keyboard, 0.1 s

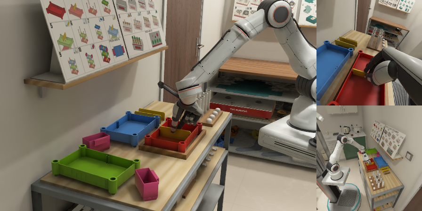R 92 589 1482, -30 94 17, 46 -2 89, 0, tips 21 57 176, 34 77 178, 9 79 177, -14 60 80, -31 60 73. Base. Camera 667, 1 31 95, 100 -3 0

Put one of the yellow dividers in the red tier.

> z2 index 0 2 0 middle 0 2 0
